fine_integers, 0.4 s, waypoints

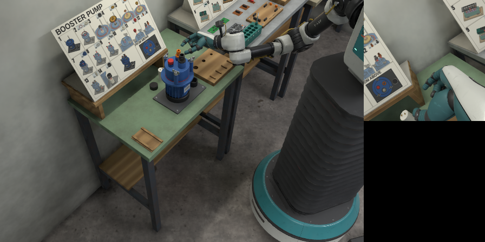R 515 -490 916, 90 -4 -42, -7 -100 -6, 27, tips 15 18 125, 15 76 126, 6 44 74, -10 40 66, -21 39 60. Base. Camera 933 648 1898, -21 -60 -77, -94 33 0
51529,-48990,91577,-26411,1464,-16813,2660,1542,1798,12467,1502,7551,12554,610,4365,7394,-987,4012,6603,-2135,3912,5954,0,0,0

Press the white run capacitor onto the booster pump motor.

58777,-47109,86577,-26517,1302,-16552,2586,1550,1782,12468,1531,7495,12534,598,4370,7444,-1007,3991,6622,-2137,3927,5949,4,6,-6
